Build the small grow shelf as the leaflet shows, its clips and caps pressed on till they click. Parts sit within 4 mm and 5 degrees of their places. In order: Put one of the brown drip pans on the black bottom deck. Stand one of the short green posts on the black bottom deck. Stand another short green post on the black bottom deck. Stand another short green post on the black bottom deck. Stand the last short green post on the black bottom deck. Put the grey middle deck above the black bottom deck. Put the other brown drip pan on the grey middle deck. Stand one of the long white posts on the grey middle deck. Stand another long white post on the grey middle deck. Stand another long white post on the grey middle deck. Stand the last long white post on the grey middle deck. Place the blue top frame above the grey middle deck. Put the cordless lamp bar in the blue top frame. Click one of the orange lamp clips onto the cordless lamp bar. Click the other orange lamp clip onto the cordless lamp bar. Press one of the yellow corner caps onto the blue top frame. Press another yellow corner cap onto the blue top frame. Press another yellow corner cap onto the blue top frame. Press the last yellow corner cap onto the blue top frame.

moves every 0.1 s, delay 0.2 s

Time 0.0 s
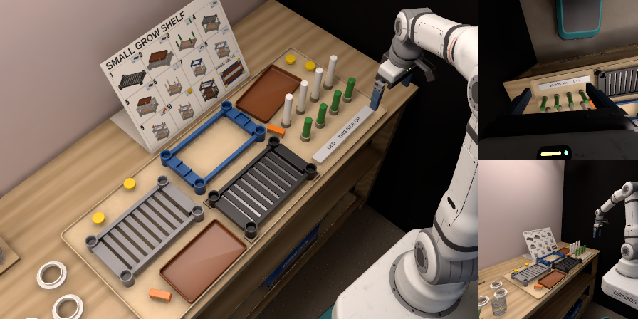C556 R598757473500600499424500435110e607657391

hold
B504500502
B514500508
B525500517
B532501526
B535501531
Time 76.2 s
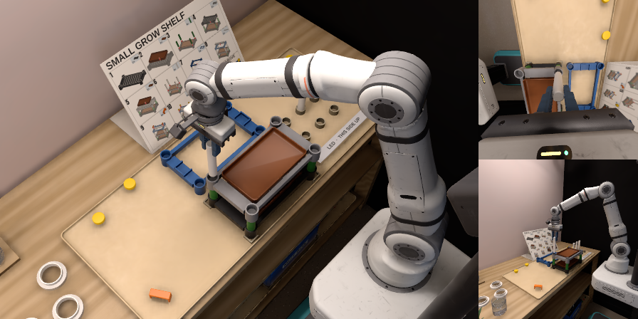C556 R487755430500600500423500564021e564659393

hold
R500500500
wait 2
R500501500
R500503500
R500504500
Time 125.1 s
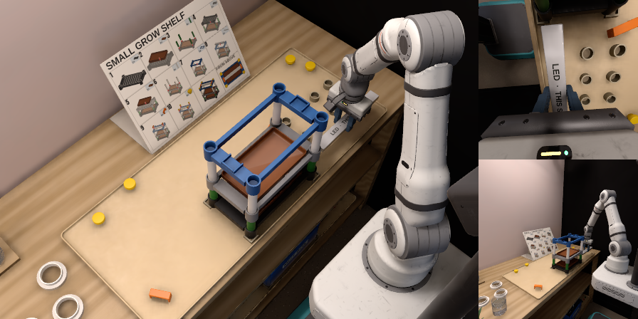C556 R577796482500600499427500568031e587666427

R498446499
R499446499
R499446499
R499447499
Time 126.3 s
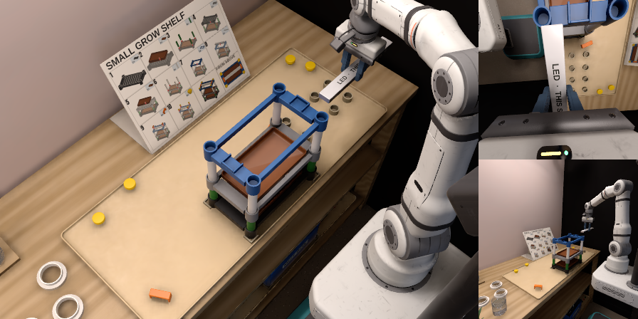C556 R572742478500600499427501568031e593654393

R489448492
R488448491
R487448491500501500500
R486449490
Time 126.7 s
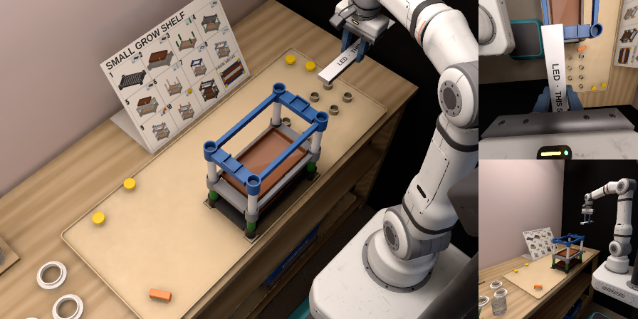C556 R568721475500600499427500568031e594653387

R484450488
R483451487
R481452486
R479453485
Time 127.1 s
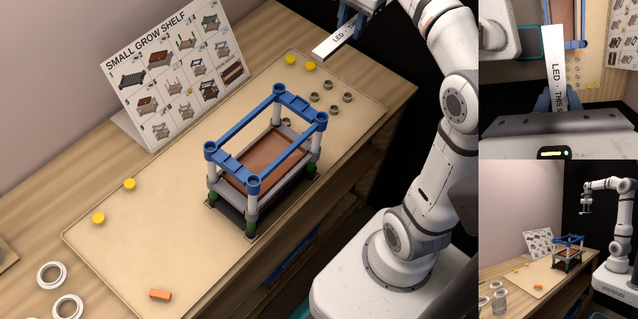C556 R562699470500600500427500569031e594653384

R477455483
R475458481
R472462479
R469467477
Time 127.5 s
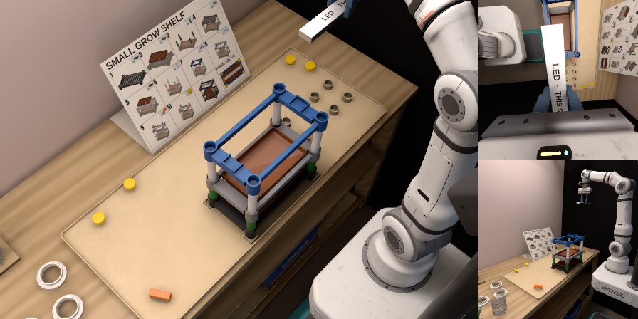C556 R552678463500600500427500569031e593653386

R467476476
R466486475500500501500
R467500476
R470513477
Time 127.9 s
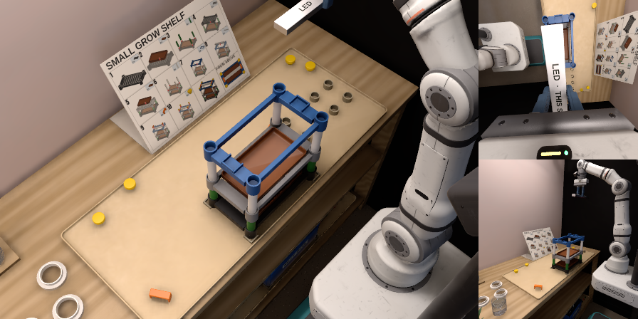C556 R539666453500600500427500569031e588654390

R473526480
R477536483
R481544486
R485548489
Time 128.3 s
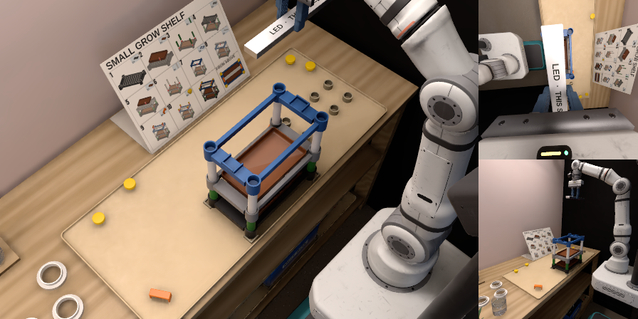C556 R526673444500600500427500569031e587654387

R489550491
R491552493
R493552495
R495552496500499500500
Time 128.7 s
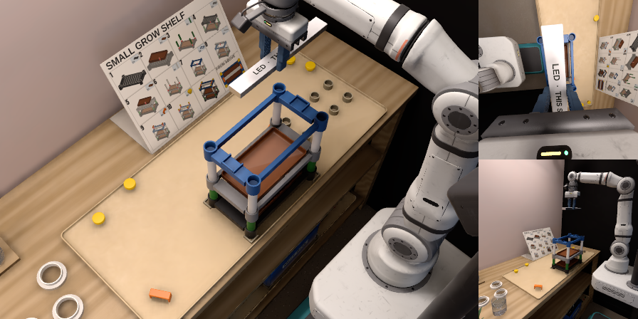C556 R519695439500600500427500569031e591653383

R496552497
R497553497
R498553498
R498551499
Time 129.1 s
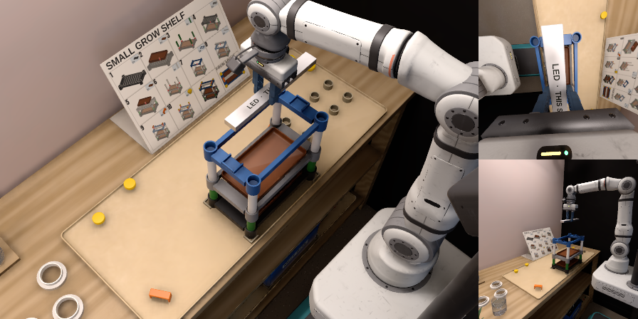C556 R517719437500600500427500568031e592653382

R499545499
R500538499
R500528500
R500518500
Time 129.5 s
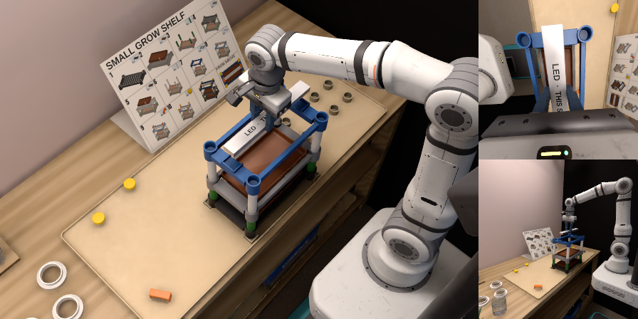C556 R516740437500600499427500568031e588654384

R500508500
hold
R500499500
hold
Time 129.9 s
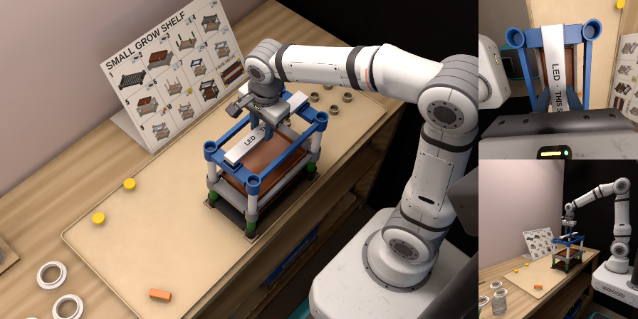C556 R516747437500600500427500568031e586654386

hold
R500501500
R500504500
R500505500
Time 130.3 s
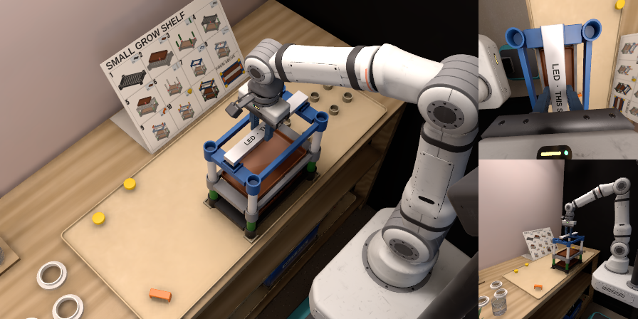C556 R516747437500600500427500568031e586654386

R500505500
R500504499
R500504499
R501506500
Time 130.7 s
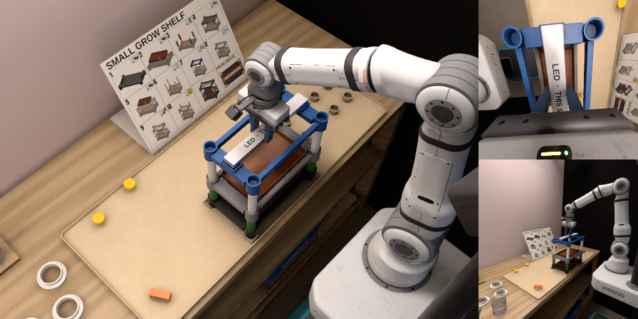C556 R516750437500600499427500568031e585654387

R500507501
R500500500500500500500
hold
hold
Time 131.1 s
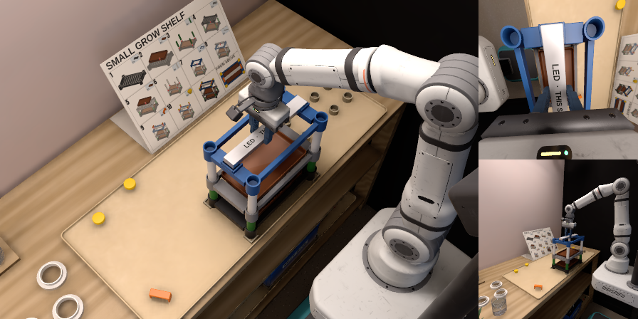C556 R516750437498600499427499568031e585654387

hold
R500500500
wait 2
R500495500
R500490500
R500491500
hold
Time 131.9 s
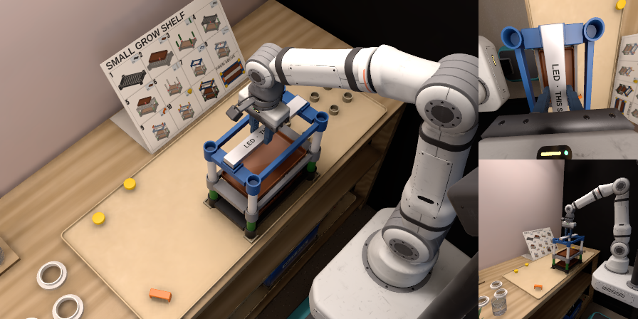C556 R516750437499600499427500568031e586654386

hold
hold
R501501500501500499500
R500503500502499497500
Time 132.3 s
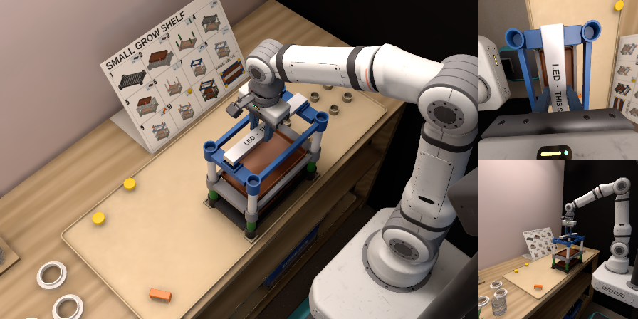C556 R516748437499600499427500568031e586654386

R500505500502499497500
R500505500
R501505500
R500505499
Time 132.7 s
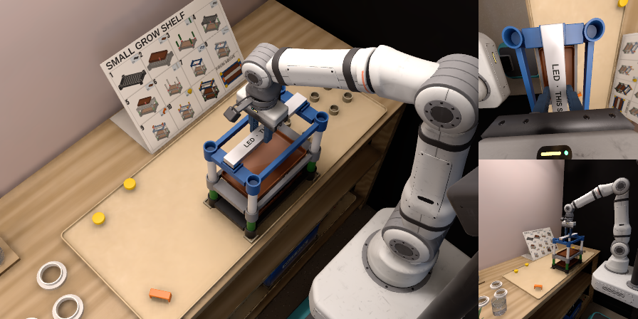C556 R516749437502600501426500568031e585654386

R500506499
R500506500
R500499500500500500500
hold
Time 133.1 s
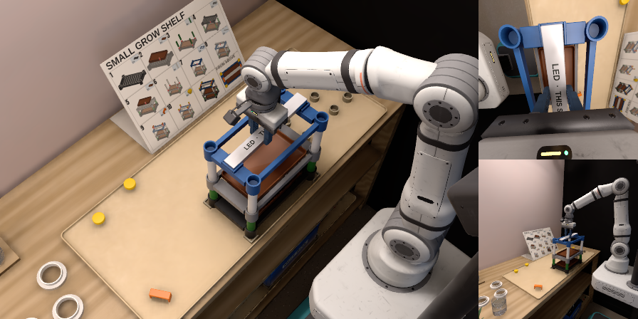C556 R516751437502600502426500568031e584654387

hold
hold
hold
hold
R500494500
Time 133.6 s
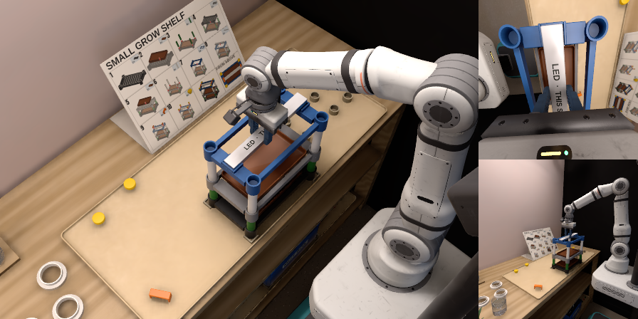C556 R516751437502600502427500568031e584654387

R500489500
R501491500
hold
hold
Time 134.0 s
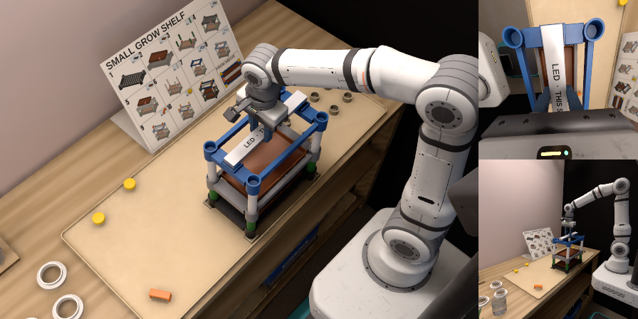C556 R516748437502600502426500568031e585654386

hold
R500500500499500500500
R499502500497501501500
R499504500496501502500
R500505500
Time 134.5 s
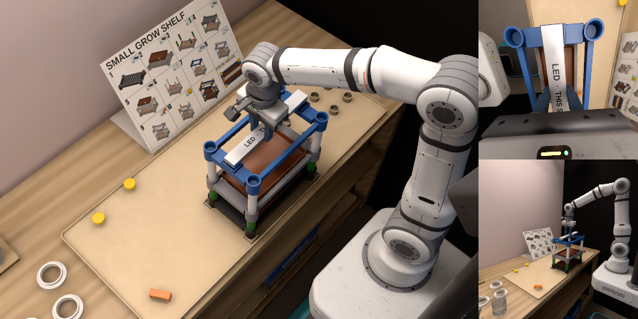C556 R516748437502600502426501568031e585654386

R500504500
R500504499
R500507500
R500499500
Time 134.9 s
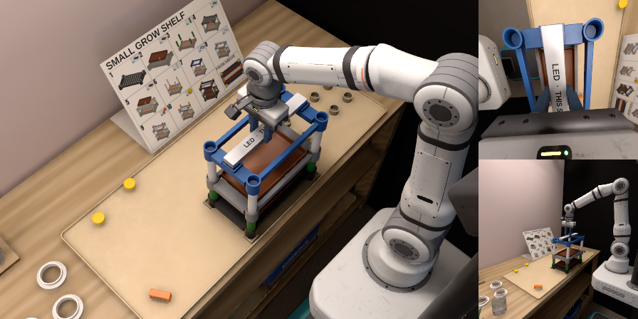C556 R516750437500600499427501568031e585654387

hold
R500500500
hold
hold
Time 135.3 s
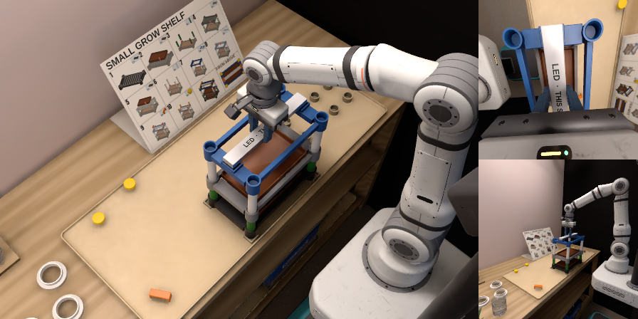C556 R516749437500600498427502568031e585654387

hold
R500496500
R500494500
R500495500
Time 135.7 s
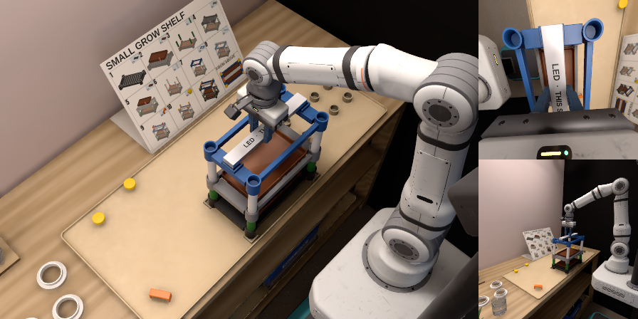C556 R516749437501600498427502568031e585654387

hold
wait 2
R501501500
R502503499
R501503499
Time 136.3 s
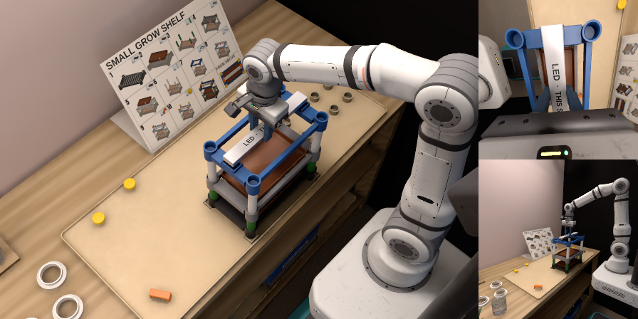C556 R516748437500600498427502568031e585654387

R500501500
hold
hold
hold
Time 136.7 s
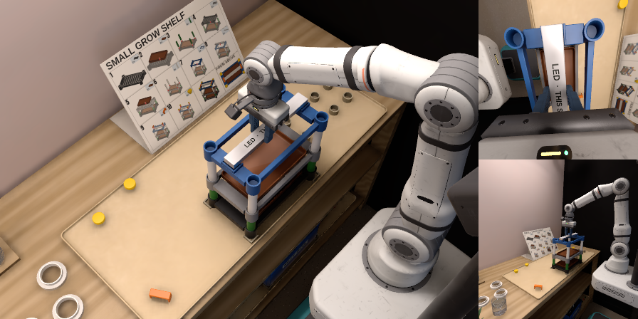C556 R516749437501600498427502568031e585654387

R500500500
R500501500
R500503500
R500503500
R500503500
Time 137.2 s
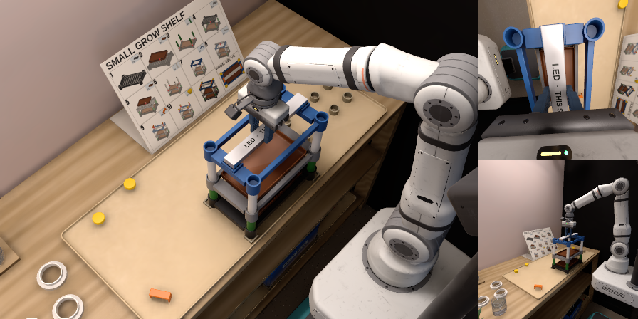C556 R516750437501600498427502568031e585654387

R501503499
R501503499
R500502500
R500502500
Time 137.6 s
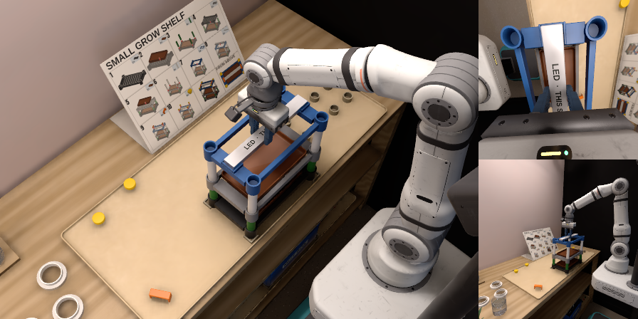C556 R516751436501600498427502568031e584654387

hold
R500500500500500500515
hold
hold
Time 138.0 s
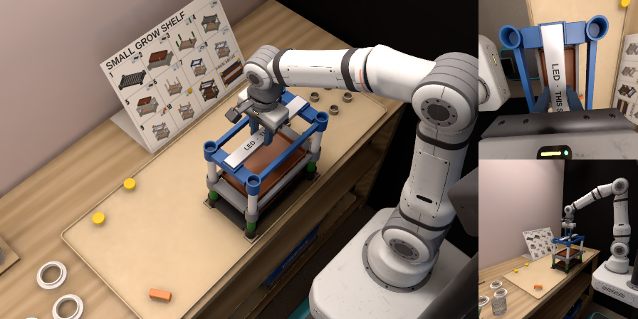C556 R516752436500600498427501568031e584654387

hold
hold
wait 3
R500489500
R500478499500500500522
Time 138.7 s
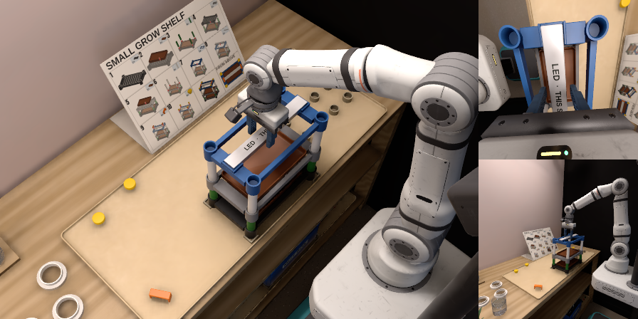C556 R516752437501600498427502568046e584654388

R498475496500499500500
R493479492500498500500
R484484483500496500500
R477489472500494500500
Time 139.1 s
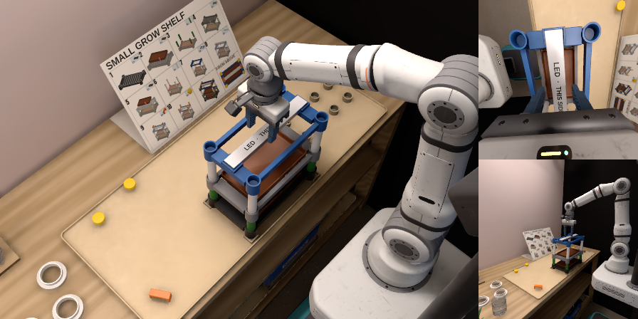C556 R516745436500600498427502568058e586654386

R471496464500492500500
R468503461500491500500
R466508460500491500500
R466512459499491500500
